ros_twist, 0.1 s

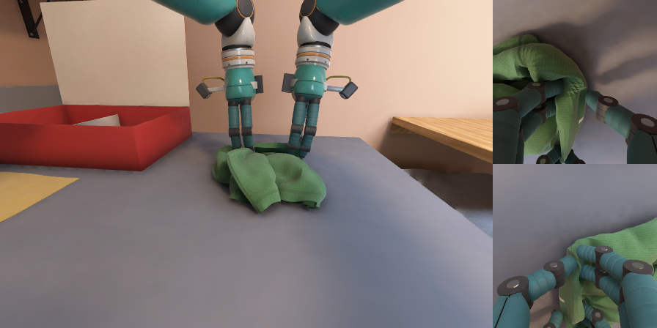R 598 -29 837, -18 11 -98, -98 -2 18, 0, tips 0 -6 142, 12 9 145, -12 9 145. L 607 71 833, -6 -10 -99, 100 0 -6, 23, tips 0 20 146, 12 -20 147, -12 -20 147. Base. Head 8 22. Camera 190 13 966, 92 13 -37, 14 -99 0

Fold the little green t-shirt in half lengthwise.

right_twist: {linear: {x: 0.000, y: 0.000, z: 0.000}, angular: {x: 0.00, y: 0.00, z: 0.00}}
right_gripper: {position: 0.000}
right_thumb: {thumb_x: 0.000, thumb_y: 0.000, thumb_z: 0.000}
right_index: {index_x: 0.000, index_y: 0.000, index_z: 0.000}
right_middle: {middle_x: 0.000, middle_y: 0.000, middle_z: 0.000}
left_twist: {linear: {x: -0.003, y: -0.001, z: 0.031}, angular: {x: 0.07, y: -0.09, z: -0.04}}
left_gripper: {position: 0.036}
left_thumb: {thumb_x: 0.000, thumb_y: 0.052, thumb_z: 0.002}
left_index: {index_x: 0.000, index_y: -0.055, index_z: 0.002}
left_middle: {middle_x: 0.000, middle_y: -0.050, middle_z: 0.001}
cmd_vel: {linear: {x: 0.000, y: 0.000}, angular: {z: 0.00}}
head: {pan: 0.00, tilt: 0.00}
